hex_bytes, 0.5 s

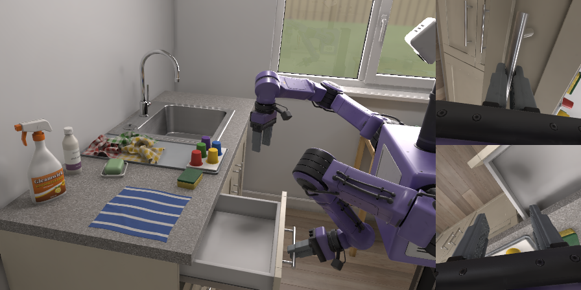R 169 483 1094, 0 100 0, -58 0 -81, 60. L 271 761 881, -85 50 18, -49 -87 10, 12. Base. Camera 1555, 2 41 91, 100 -4 0

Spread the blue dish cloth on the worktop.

8008008008008008005DE7FB7F281B80880B808A9B800800800
